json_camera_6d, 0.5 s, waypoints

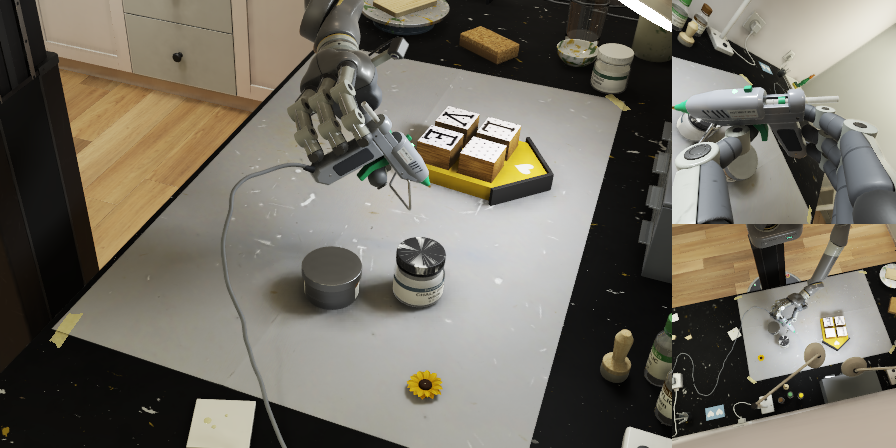R 24 -89 1075, 11 77 -62, -61 -44 -66, 58, tips 0 -47 176, 30 25 178, 0 34 178, -30 45 178. Base. Camera 782, 2 -79 -61
{"arm": {"position": [0.024, -0.089, 1.075], "rotation": [0.786, -0.453, -0.421, -0.608, -0.445, -0.658], "gripper": 0.058, "thumb": [0.000, -0.047, 0.176], "index": [0.030, 0.025, 0.178], "middle": [0.000, 0.034, 0.178], "ring": [-0.030, 0.045, 0.178]}, "base": [0.000, 0.000, 0.000]}

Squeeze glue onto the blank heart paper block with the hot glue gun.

{"arm": {"position": [0.100, -0.155, 1.141], "rotation": [0.855, -0.467, -0.225, -0.464, -0.497, -0.733], "gripper": 0.043, "thumb": [0.000, -0.040, 0.176], "index": [0.030, 0.021, 0.177], "middle": [0.000, 0.031, 0.178], "ring": [-0.030, 0.042, 0.178]}, "base": [0.000, 0.000, 0.000]}
